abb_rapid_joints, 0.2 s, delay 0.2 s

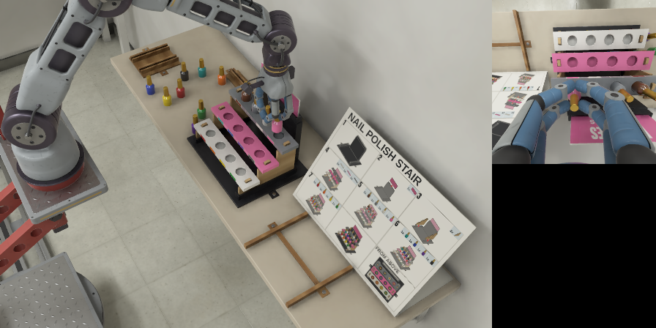R joints 27 29 89 0 62 -116, 785 -271 226, -1 0 -100, 2 100 0, 0, tips 18 -5 146, 18 9 146, -18 13 147, -18 -13 147. Torso joints 453. Base. Camera 186 -1072 1215, 35 54 -77, 84 -54 1
MoveAbsJ [27.3,29.2,89.4,-0.1,61.9,-116.2], vmax, fine, tool0;
g_MoveTo 0.0;
Set_thumb [18.5,-4.5,146.1];
Set_index [18.4,8.5,146.0];
Set_middle [-18.4,13.5,146.6];
Set_ring [-18.4,-13.3,146.6];
Set_torso [452.5];
Set_base [0.0,0.0,0.0];

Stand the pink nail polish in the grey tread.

MoveAbsJ [27.4,30.3,89.0,-0.2,60.8,-116.3], vmax, fine, tool0;
Set_thumb [18.5,-2.1,144.3];
Set_index [18.4,5.4,144.9];
Set_middle [-18.4,7.5,144.6];
Set_ring [-18.4,-7.3,144.6];
Set_base [0.1,0.0,0.0];
